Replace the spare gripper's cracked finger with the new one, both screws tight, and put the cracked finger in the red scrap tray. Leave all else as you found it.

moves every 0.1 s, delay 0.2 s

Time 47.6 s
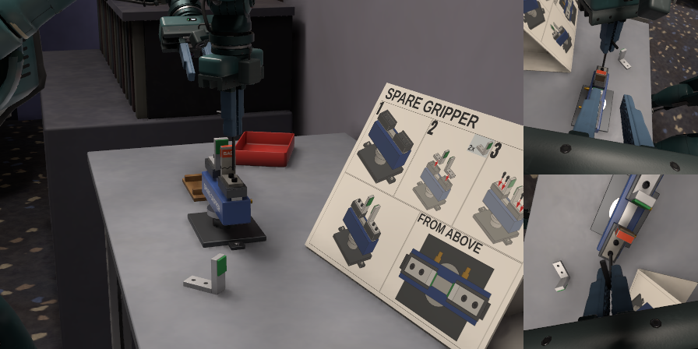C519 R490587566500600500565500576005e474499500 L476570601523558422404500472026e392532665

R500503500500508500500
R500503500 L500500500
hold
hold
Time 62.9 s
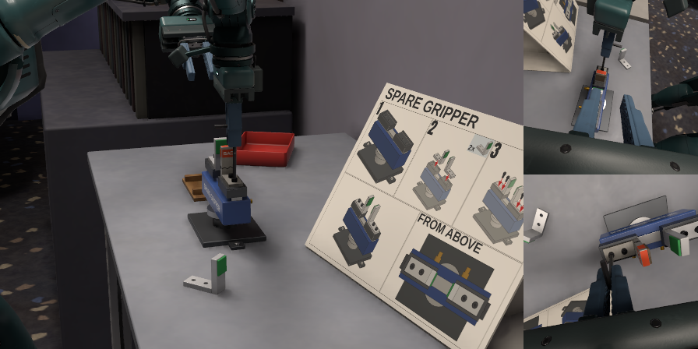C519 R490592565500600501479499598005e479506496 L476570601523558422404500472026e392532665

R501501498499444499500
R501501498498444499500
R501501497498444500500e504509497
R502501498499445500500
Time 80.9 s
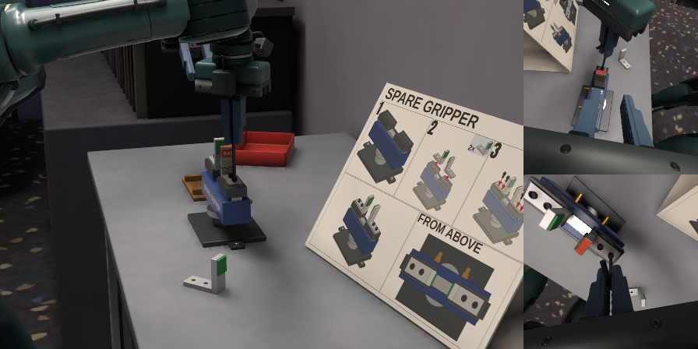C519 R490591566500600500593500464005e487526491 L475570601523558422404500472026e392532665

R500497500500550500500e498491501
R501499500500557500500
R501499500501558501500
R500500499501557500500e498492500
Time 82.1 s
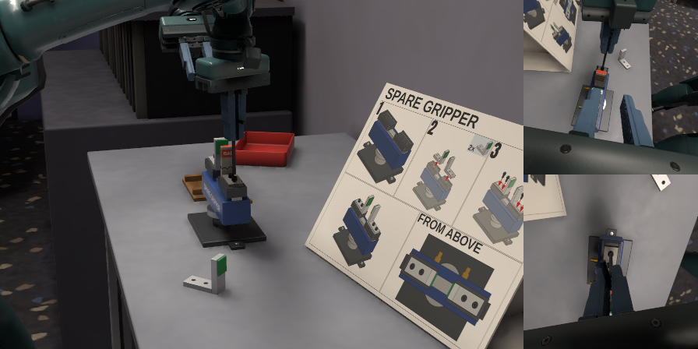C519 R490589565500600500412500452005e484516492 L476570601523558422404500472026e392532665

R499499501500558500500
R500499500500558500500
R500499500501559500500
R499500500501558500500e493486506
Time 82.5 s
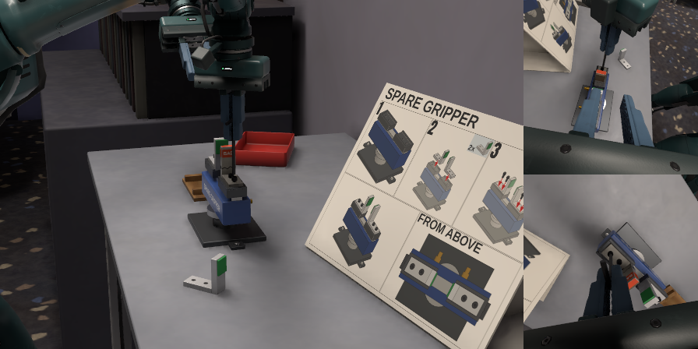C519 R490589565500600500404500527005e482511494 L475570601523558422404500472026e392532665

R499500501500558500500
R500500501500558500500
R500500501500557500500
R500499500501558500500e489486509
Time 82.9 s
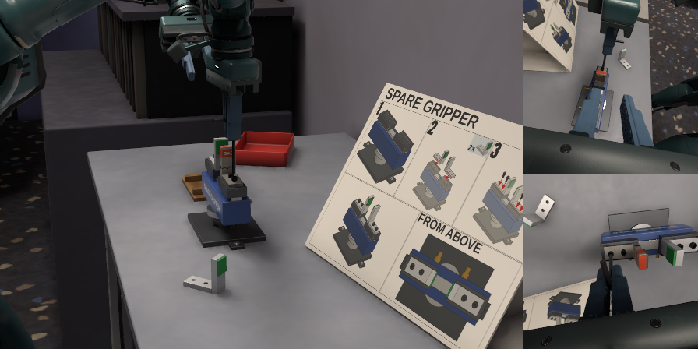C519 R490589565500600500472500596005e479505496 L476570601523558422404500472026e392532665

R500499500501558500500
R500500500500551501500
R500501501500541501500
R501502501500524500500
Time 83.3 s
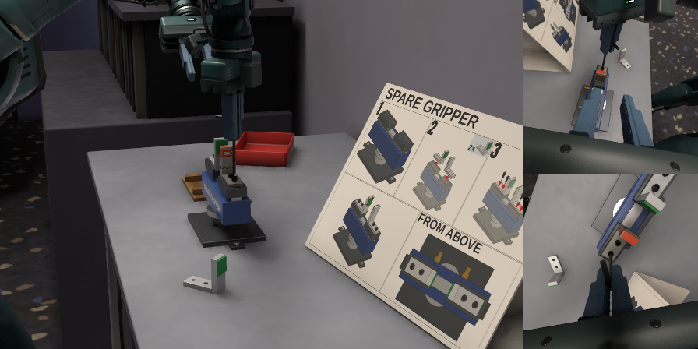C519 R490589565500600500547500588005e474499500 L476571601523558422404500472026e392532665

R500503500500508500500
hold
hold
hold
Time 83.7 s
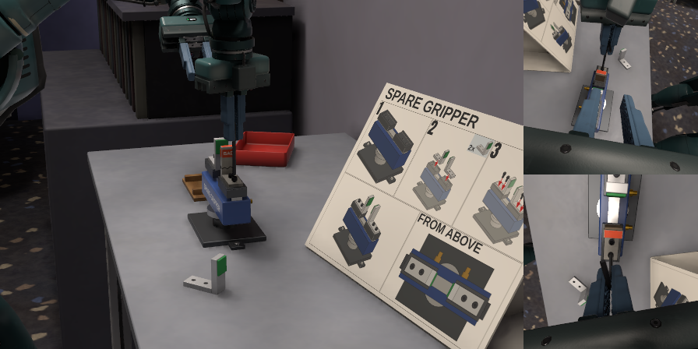C519 R490589566500600500584500554005e472498502 L476570601523558422404500472026e392532665

hold
R500501500
R501503500
R501505500
R500504500
hold
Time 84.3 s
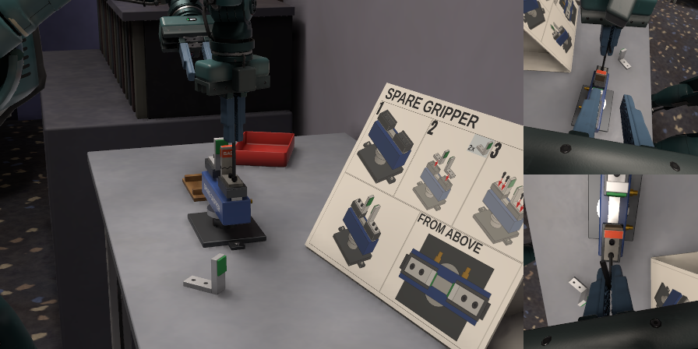C519 R490590566500600500584500554005e473498502 L476570601523558422404500472026e392532665

hold
R500501500500475500500
R499501500500451500500
R500501500500443500500
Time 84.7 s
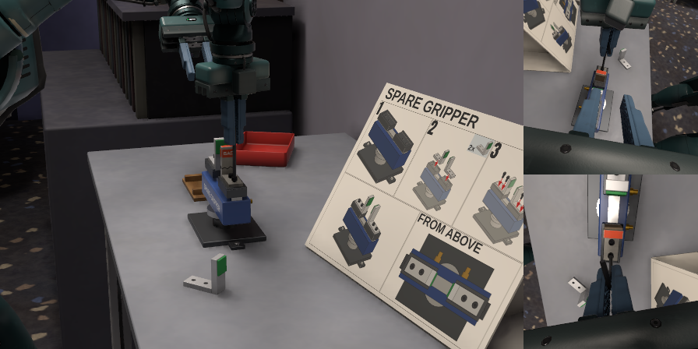C519 R490591565500600500584500554005e473498502 L475570601523558422404500472026e392532665

R500501500500442500500
R500501500500441500500e509512491
R500501499500441500500
R500501499500442500500
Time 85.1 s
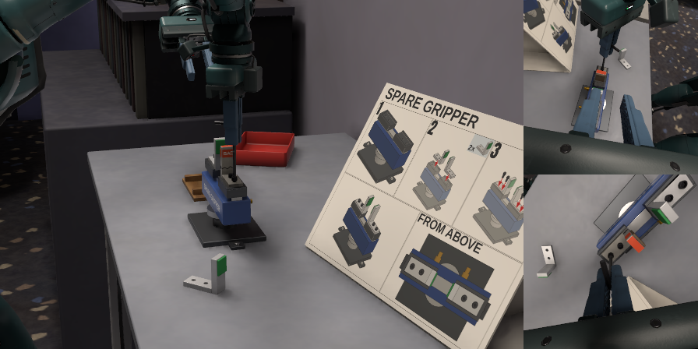C519 R490591565500600499530500595005e477504499 L476570601523558422404500472026e392532665

R500501500500442500500
R500501500499442500500
R500501500500442500500e506511495
R500501499500442501500
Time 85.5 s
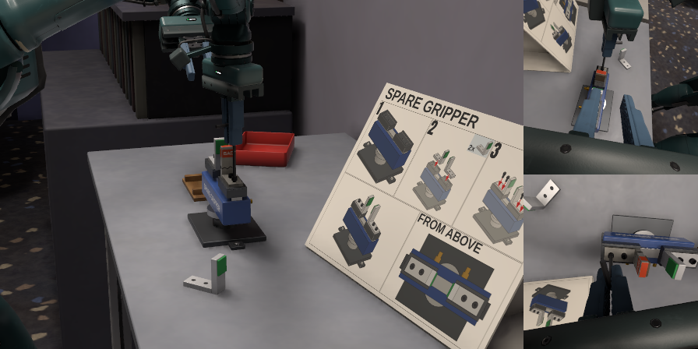C519 R490591565501600500435500576005e481509495 L476570601523558422404500472026e392532665

R500501500500441500500
R500501500499441500500
R501501500499443500500
R501501500499442501500e503509498
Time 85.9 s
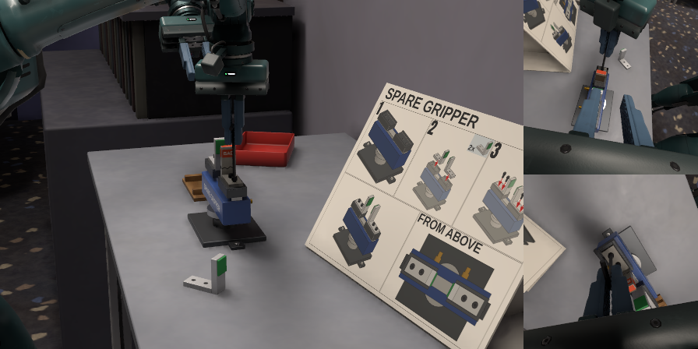C519 R490591565500600500400500509005e483514493 L476570601523558422404500472026e392532665

R500501500500442501500
R500501500500442500500
R500501500500442500500
R500501500499442500500
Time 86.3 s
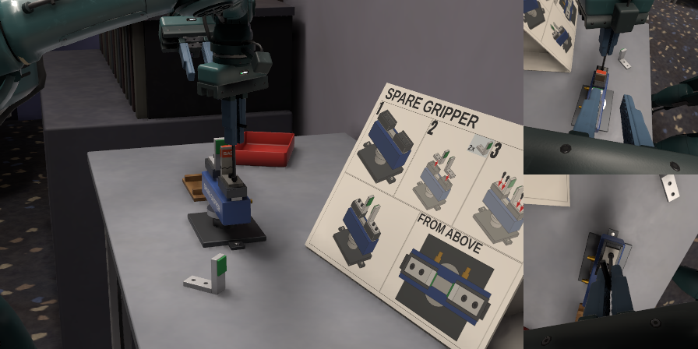C519 R490591565500600500431500428005e485518492 L475570601523558422404500472026e392532665

R500501501499443500500e501505500
R500501501499442500500
R500501501499441500500
R500501500500442500500
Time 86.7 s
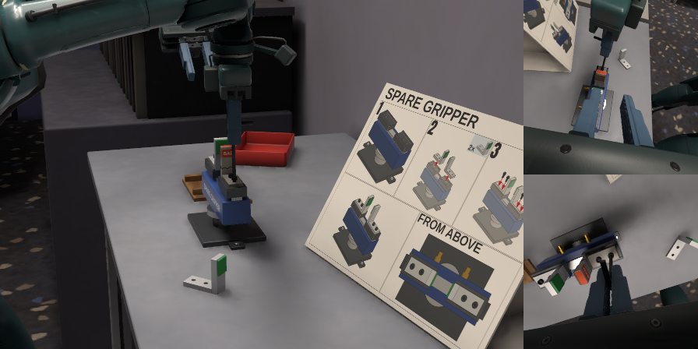C519 R490591565500600500512500401005e486522491 L476570601523558422404500472026e392532665

R500501500500446500500
R500501500500467500500
R500501500500489500500
hold
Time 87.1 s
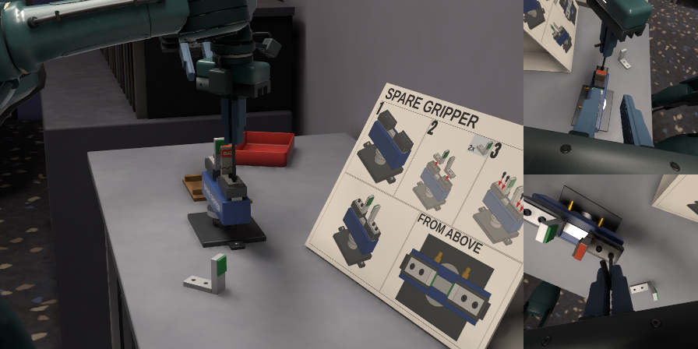C519 R490591566500600500589500455005e487525491 L476570601523558422404500472026e392532665

hold
R500497500500506500500
R500494500500515500500
R500494500500533500500e498490501
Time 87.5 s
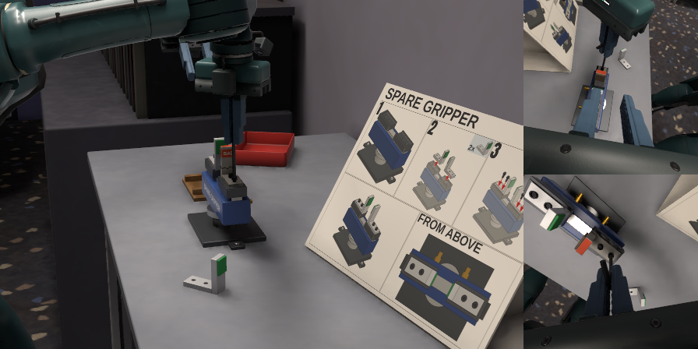C519 R490591566500600500593500464005e487526491 L475570601523558422404500472026e392532665

R500497500500550500500e497488501
R500499500501558500500
R500500500501558500500
R500499499500557500500
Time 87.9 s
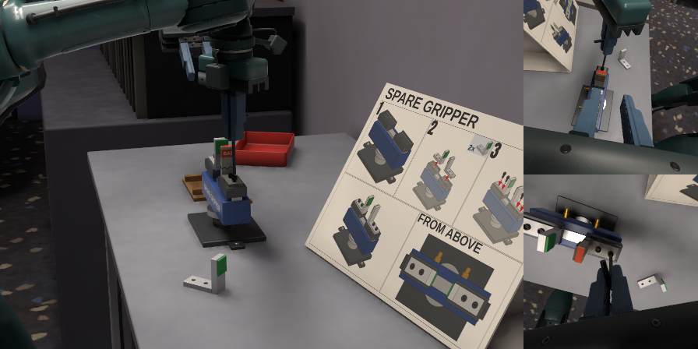C519 R490589566500600500574500433005e486522491 L476570601523558422404500472026e392532665

R500500500500558501500
R500500500501558500500e497489501
R500500499501558500500
R499499500501558500500
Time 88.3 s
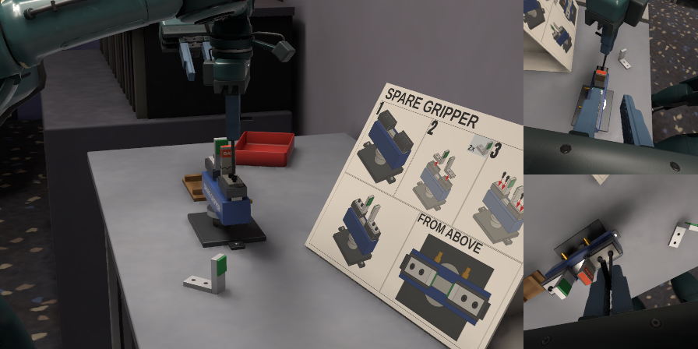C519 R490589565500600500495500400005e485520491 L476570601523558422404500472026e392532665

R499500500500559500500
R500500500500558500500e496489504
R500499500500559500500
R500499500501558500500
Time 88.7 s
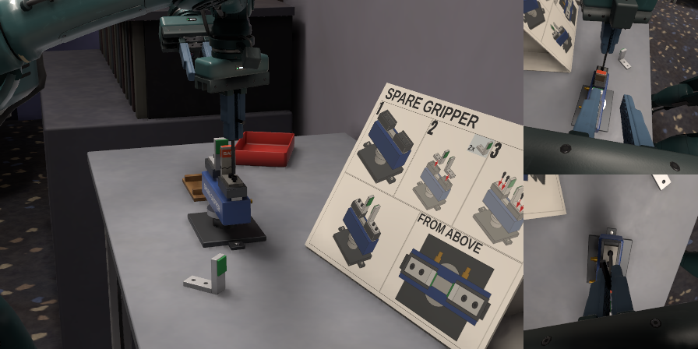C519 R490589565500600500419500442005e484516492 L476570601523558422404500472026e392532665

R500500500501558500500e494488504
R499500500500558500500
R499499501500559500500
R500499501500558500500
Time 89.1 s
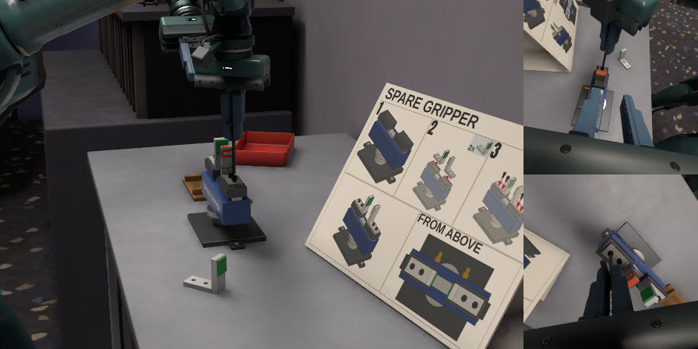C519 R490589565500600500407500537005e482510494 L476571601523558422404500472026e392532665

R500500500500558500500e492486507
R500500500501558500500
R500500501501558500500
R500500500500558500500
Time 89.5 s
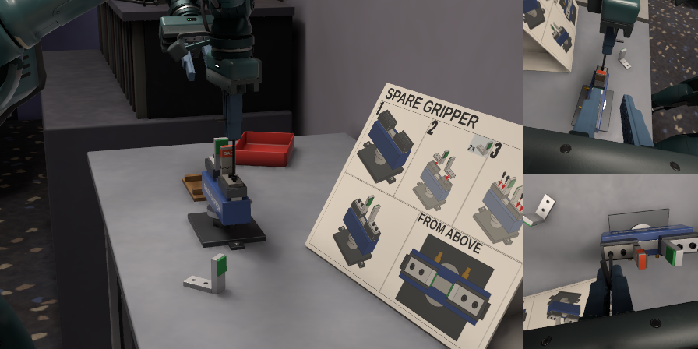C519 R490589565500600500471500596005e479505497 L476570601523558422404500472026e392532665

R500500500500557500500e488486511
R500500501500552500500
R500500501500541501500e496497504
R501502500500524500500
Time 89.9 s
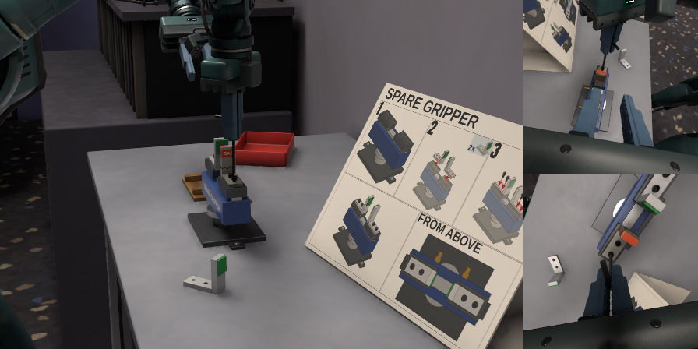C519 R490589565500600500547500588005e474499500 L476570601523558422404500472026e392532665

R501503499500508500500
hold
hold
hold
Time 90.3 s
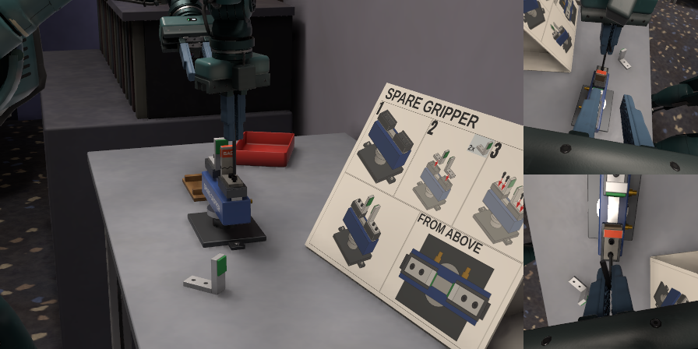C519 R490589566500600500584500554005e473498502 L476570601523558422404500472026e392532665

R500503500
R500506500
hold
hold
hold
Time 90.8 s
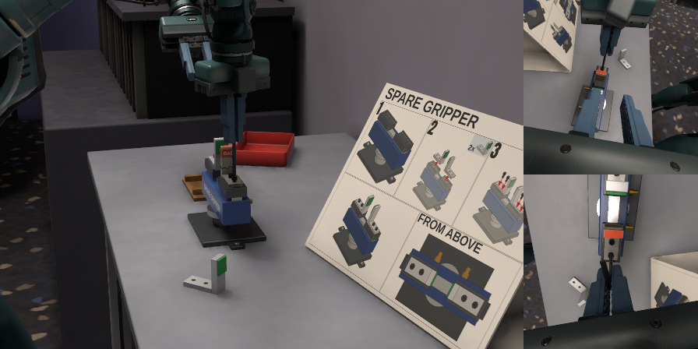C519 R490591565500600500584500554005e473498502 L476570601523558422404500472026e392532665

R499501500500477500500
R499501500500454500500
R499501500500446500500
R500501500500445501500
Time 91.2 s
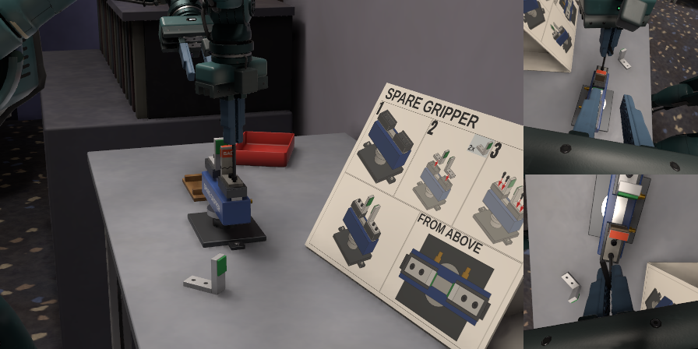C519 R490591565500600499575500566005e474499501 L475570601523558422404500472026e392532665

R500501500500445501500
R500501500500445500500
R500501500500445500500
R500501500500446500500
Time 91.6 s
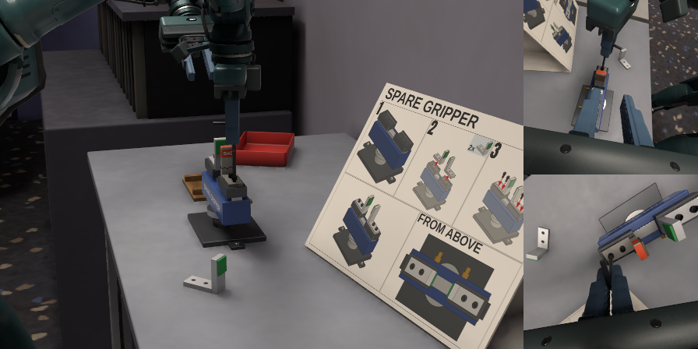C519 R490591565500600499492501600005e478505497 L476570601523558422404500472026e392532665

R500501500500446501500
R500501500500445501500
R500501500500446501500
R500501500500445500500e504509496
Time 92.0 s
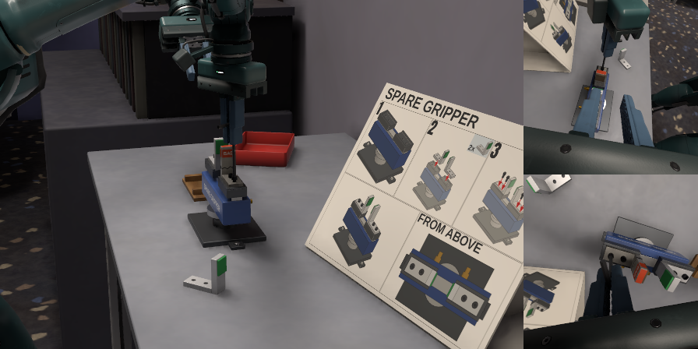C519 R490591565500600499421501562005e482511495 L476570601523558422404500472026e392532665

R500501500500445500500
R500501501500445501500
R500501501500445501500
R500501501500445501500
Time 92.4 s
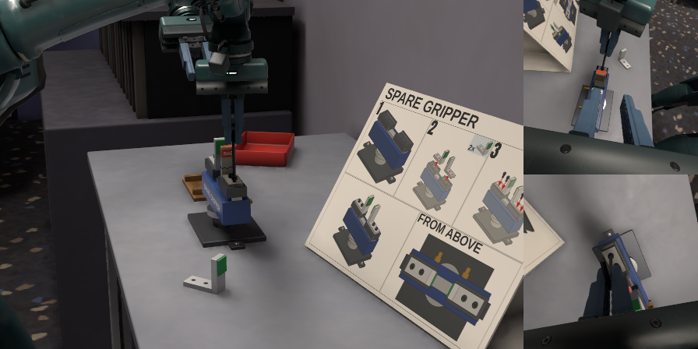C519 R490591565501600499401501483005e484515493 L475570601523558422404500472026e392532665

R500501500500445501500e503508498
R500501500500445501500
R499501500500446500500
R499501501500445500500
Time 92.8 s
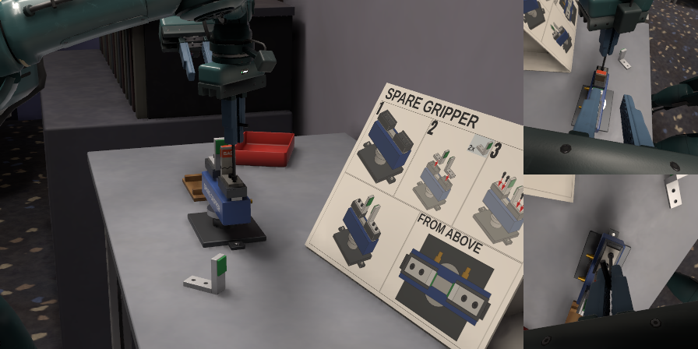C519 R490591565500600500447500415005e485519492 L476570601523558422404500472026e392532665

R499501501499445501500
R500501501499445501500e501505501
R499501501500446500500
R499501501500450500500
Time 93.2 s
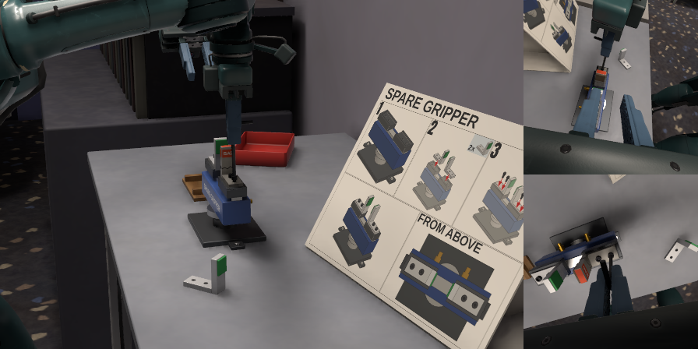C519 R490591566500600500527500404005e486523491 L476570601523558422404500472026e392532665

R500501500500469500500
R500501500500489500500
hold
hold
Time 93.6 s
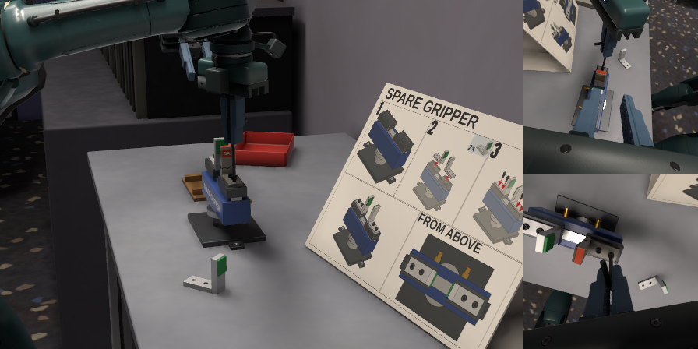C519 R490591566500600500576500435005e487525491 L476570601523558422404500472026e392532665

R500497500500506501500
R500493500500515501500
R500494501500533500500
R500497502500550500500
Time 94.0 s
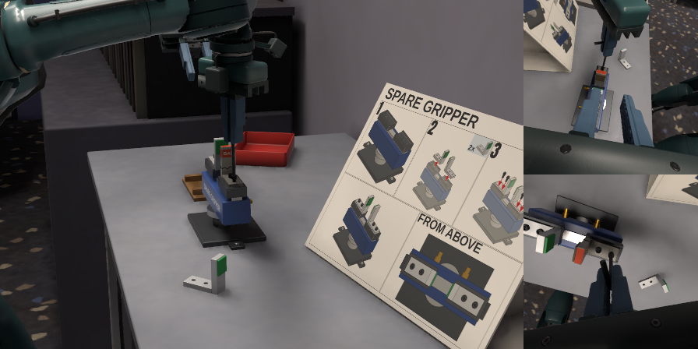C519 R490590566500600500572500430005e487525491 L476570601523558422404500472026e392532665

R500500502500557500500e497490503
R499500502501558500500
R499500502501558500500
R499500502500558500500
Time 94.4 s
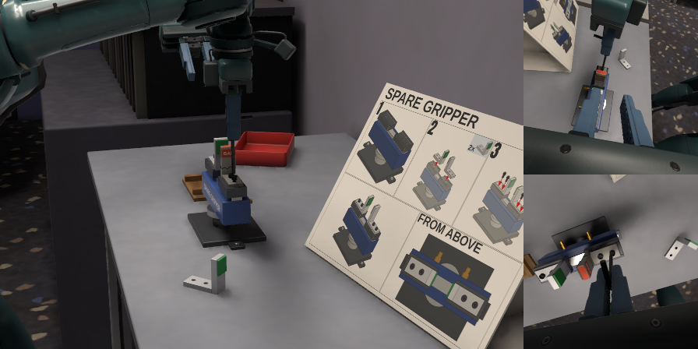C519 R490589566500600500517500401005e486522492 L476570601523558422404500472026e392532665

R500500502500559500500
R499500502501559500500e496489504
R499501502501557500500
R499500502500558500500
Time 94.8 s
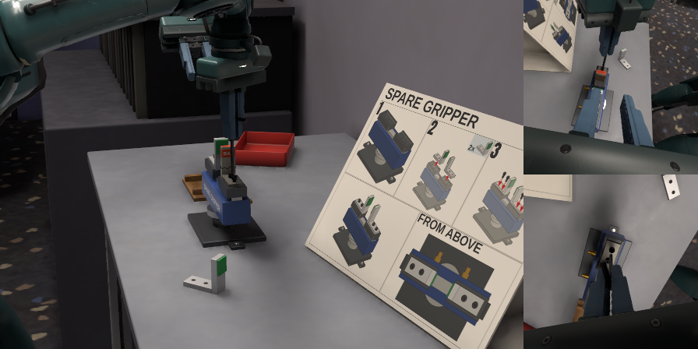C519 R489589567500600500433500426005e485518493 L476570601523558422404500472026e392532665

R499500502500558500500
R499500502500558500500e494487506
R498500503500558500500
R499500503501559500500
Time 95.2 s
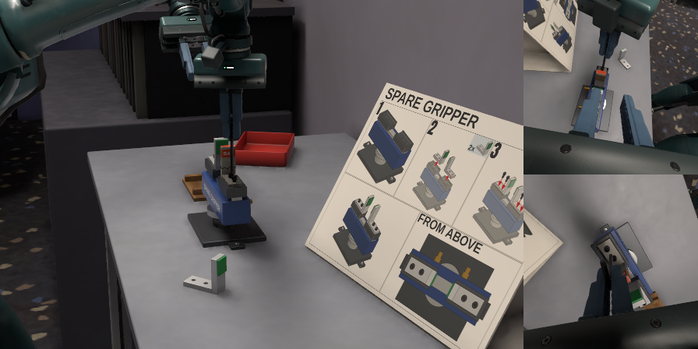C519 R489589568500600500401500516005e483514495 L476570601523558422404500472026e392532665

R499501502501558500500
R499500502500559500500
R499500503500558500500
R499500503500558500500e490486510
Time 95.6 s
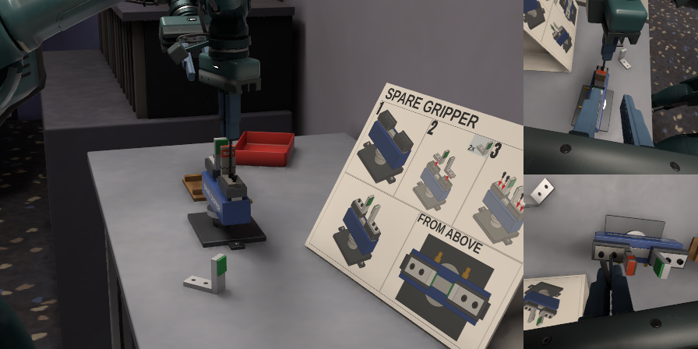C519 R488589569500600500451500587005e480509498 L476570601523558422404500472026e392532665

R499500503500558500500
R499500503500555500500
R499501502501543500500
R500501501501529500500
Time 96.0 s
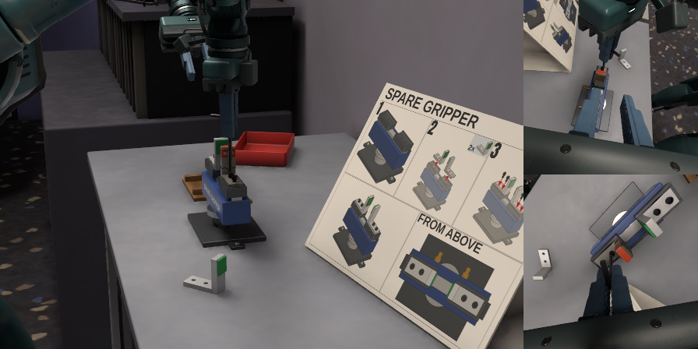C519 R488589570500600499537500593005e476503502 L476570601523558422404500472026e392532665

R500502500500515500500
R500502500
R500502500
hold
